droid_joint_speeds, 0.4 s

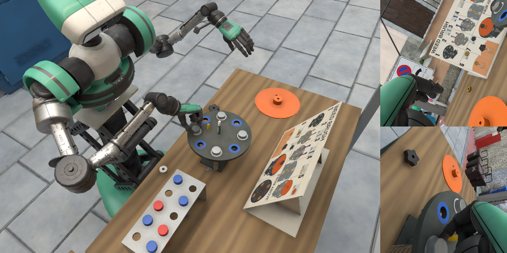R joints 78 36 -78 124 50 -64 2, 431 39 164, 42 -8 -90, 19 98 0, 16, tips 14 25 124, 15 66 126, 7 45 63, -10 43 55, -22 42 51. L joints -7 40 51 127 72 -77 -39, 419 450 253, 47 17 -87, -80 51 -33, 96, tips 15 12 123, 21 -106 124, 4 -106 125, -13 -107 122, -28 -104 102. Torso joints 243. Base. Camera 805 -538 966, -37 54 -76, 86 51 -5

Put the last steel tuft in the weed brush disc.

[0.00, 0.00, 0.00, 0.00, 0.00, 0.00, 0.00, 0.80, -0.003, -0.027, 0.004, -0.003, 0.026, 0.006, 0.000, 0.000, 0.000, 0.000, 0.000, 0.000, 0.000, 0.000, 0.000, 0.00, 0.00, 0.00, 0.00, 0.00, 0.00, 0.00, 0.00, 0.000, 0.000, 0.000, 0.000, 0.000, 0.000, 0.000, 0.000, 0.000, 0.000, 0.000, 0.000, 0.000, 0.000, 0.000, 0.000, 0.000, 0.000, 0.000]
